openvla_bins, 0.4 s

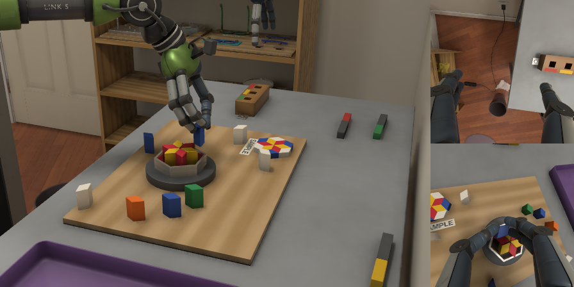R -26 -40 948, 32 94 -7, -52 11 -85, 11, tips 0 -14 145, 12 12 146, -12 16 147. L 130 -306 1438, 9 88 47, -34 47 -82, 126, tips 0 75 145, 12 -74 147, -12 -74 147. Camera 491, 0 -90 -43

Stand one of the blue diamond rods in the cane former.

127 132 131 125 130 132 14 128 128 128 128 128 128 128 128 128 128 128 128 128 128 128 255 128 128 128 128 128 128 128 128 128
